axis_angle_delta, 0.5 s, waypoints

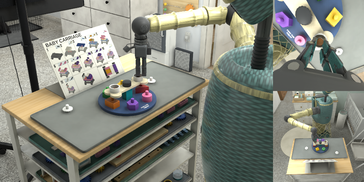R 615 -380 140, 1 0 -100, 37 -93 0, 20. Base. Camera -17 1059 871, 37 -80 -47, -91 -41 -2

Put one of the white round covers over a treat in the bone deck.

position: 0.0 -0.1 0.4; rotation: 0.69 0.69 0.19 0.6; gripper: 3.0
base: 0.0 -0.1 0.0
